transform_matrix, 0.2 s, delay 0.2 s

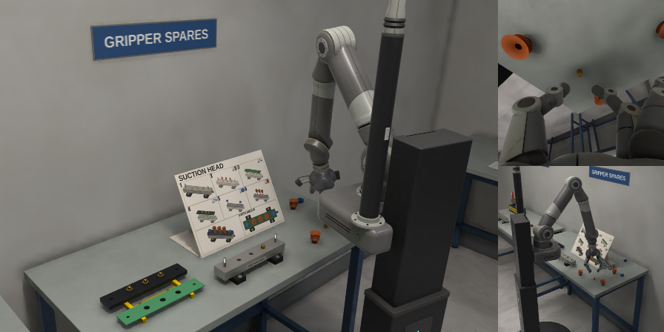R 421 -88 937, 0 -23 -97, 91 -41 9, 39, tips 0 -32 176, 30 125 157, 0 30 178, -30 125 157. Base. Camera -958 1033 1799, 81 -46 -37, -48 -88 3
matrix: 0.421 0.907 -0.005 0.421 0.883 -0.411 -0.226 -0.088 -0.207 0.091 -0.974 0.937; gripper: 0.039; thumb: 0.000 -0.032 0.176; index: 0.030 0.125 0.157; middle: 0.000 0.030 0.178; ring: -0.030 0.125 0.157
base: 0.000 0.000 0.000

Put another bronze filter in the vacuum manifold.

matrix: 0.428 0.904 0.002 0.420 0.879 -0.416 -0.234 -0.092 -0.210 0.102 -0.972 0.926; thumb: 0.000 -0.033 0.176; index: 0.030 0.124 0.157; ring: -0.030 0.124 0.157
